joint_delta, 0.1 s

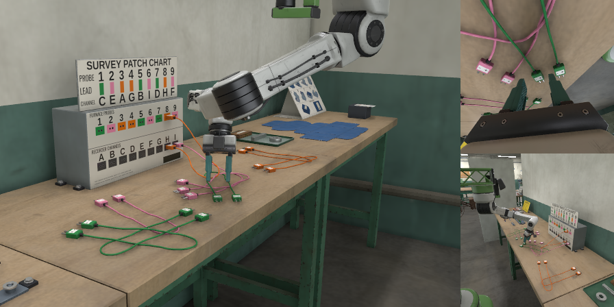R joints -66 69 105 108 -59 -105 -164, 666 115 59, -18 33 -93, -88 -48 0, 46. Torso joints 531. Base. Camera -16 1195 449, 50 -83 -24, -86 -52 2

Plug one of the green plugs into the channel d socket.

R476493515495514513505500 B500500500
